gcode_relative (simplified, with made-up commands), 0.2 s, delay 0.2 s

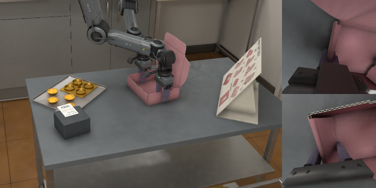R 416 -107 25, -2 1 -100, -84 54 2, 50. L 250 -5 19, 0 0 -100, 84 -54 0, 13. Base. Camera 1051 -1632 1006, -38 77 -51, 88 47 6

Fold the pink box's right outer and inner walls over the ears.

T1 G91 G1 X2.1 Y-1.0 Z0.3 A-0.7 B-1.1 C0.0 S22.4
T2 G91 G1 X0.0 Y0.0 Z0.0 A0.0 B0.0 C0.0 S0.1
